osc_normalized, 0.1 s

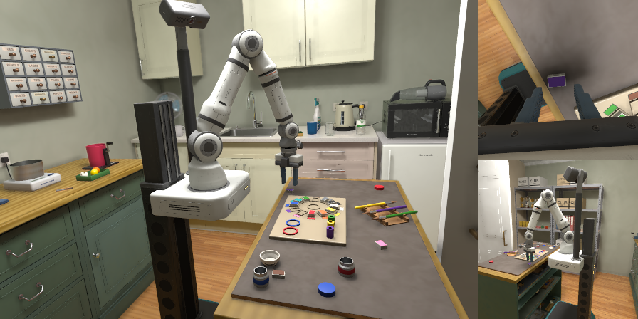R 331 227 62, 0 -1 -100, 95 -31 0, 46. Base. Camera 586 -1019 486, -35 91 -24, 94 34 -7

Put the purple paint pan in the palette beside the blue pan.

[0.001, 0.003, -0.004, 0.000, 0.000, 0.000, 0.16, 0.000, 0.000, 0.000]
